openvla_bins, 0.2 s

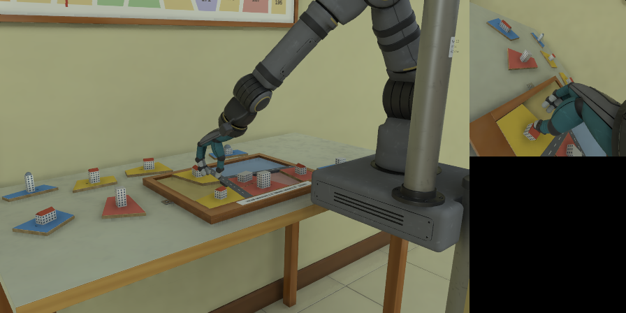R -54 36 963, 0 96 27, -78 -17 60, 26, tips 13 20 105, 18 59 106, 4 58 106. Base. Camera 378, 0 -96 -27

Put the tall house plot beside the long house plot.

127 128 128 128 128 128 81 128 128 128 128 128 128 128 128 128 138 158 128
